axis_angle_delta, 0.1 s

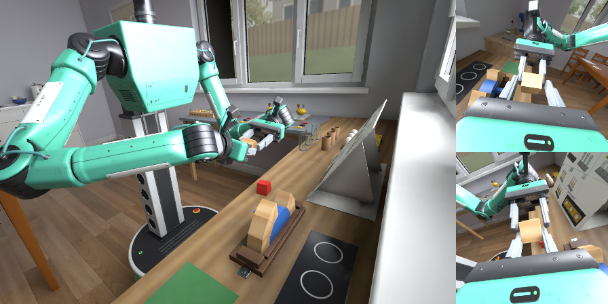R 525 -68 196, -5 92 -40, 99 -1 -13, 39. L 526 -40 206, -4 -99 -17, -99 2 12, 58. Base. Camera 867 -570 430, -59 72 -37, 79 61 -8

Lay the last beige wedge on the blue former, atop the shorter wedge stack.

right position: 0.1 -1.0 0.4; rotation: -0.05 -1.00 0.08 0.1; gripper: 3.0
left position: 0.0 0.6 0.1
base: 0.0 0.0 0.0
